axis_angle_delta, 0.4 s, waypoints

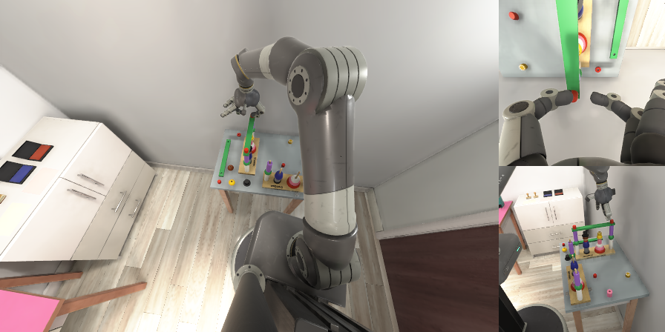R 605 379 248, 15 1 -99, -12 99 -1, 28, tips 0 -27 158, 30 125 157, 0 24 160, -30 125 156. Camera 2 177 870, 46 15 -88, 31 -95 0

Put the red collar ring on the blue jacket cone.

position: 4.1 7.1 -2.9; rotation: 0.07 -0.18 0.98 15.3; thumb: 0.0 0.0 0.0; index: 0.0 0.0 0.0; middle: 0.0 0.0 0.0; ring: 0.0 0.0 0.0
